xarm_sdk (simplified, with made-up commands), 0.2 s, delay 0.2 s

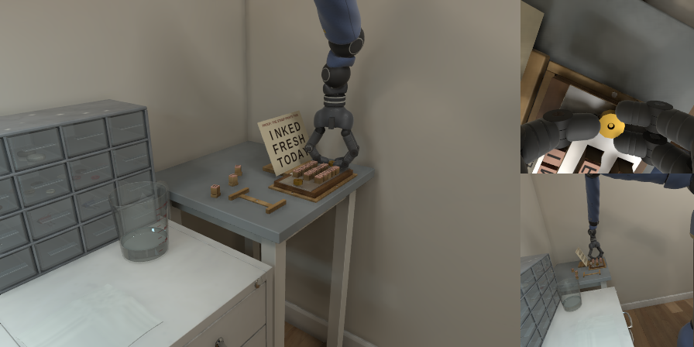R -133 -994 25, -1 0 -100, -78 63 1, 12, tips 0 -18 157, 15 17 159, -15 17 159. Base. Camera 445 -89 409, -34 -87 -36, -93 37 -1
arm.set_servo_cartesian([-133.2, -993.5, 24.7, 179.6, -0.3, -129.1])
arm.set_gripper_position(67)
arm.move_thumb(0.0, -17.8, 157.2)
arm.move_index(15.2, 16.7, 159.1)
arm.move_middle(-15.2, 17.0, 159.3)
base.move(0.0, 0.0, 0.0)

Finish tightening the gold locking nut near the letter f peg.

arm.set_servo_cartesian([-134.9, -994.9, 25.0, 179.9, -0.7, -149.0])
arm.set_gripper_position(0)
arm.move_thumb(0.0, -4.7, 150.0)
arm.move_index(15.2, 6.8, 154.4)
arm.move_middle(-15.2, 6.1, 153.7)
base.move(0.0, -0.1, 0.0)
